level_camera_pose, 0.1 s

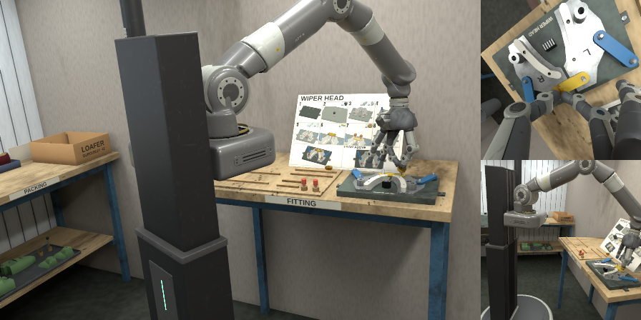R 486 441 1382, -2 99 -14, -48 11 87, 0, tips 0 -13 175, 30 106 171, 0 9 176, -30 106 171. Base. Camera 523, -2 27 96, 100 9 0
R621610595498599486452511587000t500500500i500500500m500500500r500500500 B500500500

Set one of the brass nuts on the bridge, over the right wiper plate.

R621611595t500502499i500501500
